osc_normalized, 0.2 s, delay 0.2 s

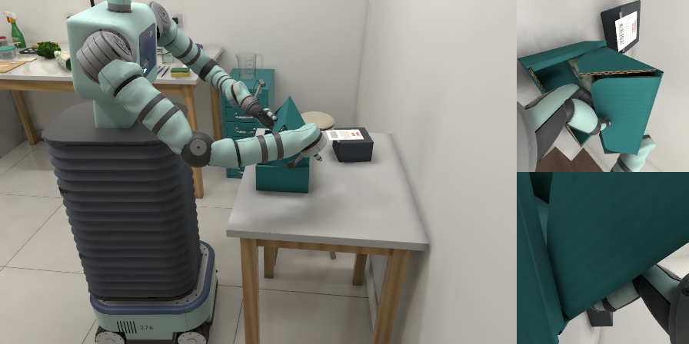R 601 -95 825, 45 38 -81, -26 92 29, 32, tips 12 17 105, 18 61 105, 3 61 105. L 483 -20 902, 44 -85 28, -46 5 89, 0, tips 8 -33 103, 18 -40 103, 2 -45 107. Base. Camera 445 -1207 1420, -2 86 -51, 100 1 -1

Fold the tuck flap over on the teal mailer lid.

[0.000, 0.000, 0.000, 0.000, 0.000, 0.000, 0.21, 0.000, 0.000, 0.000, 0.000, 0.000, 0.000, 0.000, 0.000, 0.000, -0.008, -0.007, 0.000, -0.006, 0.021, 0.002, 0.92, 0.002, 0.014, 0.003, 0.004, -0.016, 0.001, 0.006, -0.016, 0.001, 0.000, 0.000, 0.000]
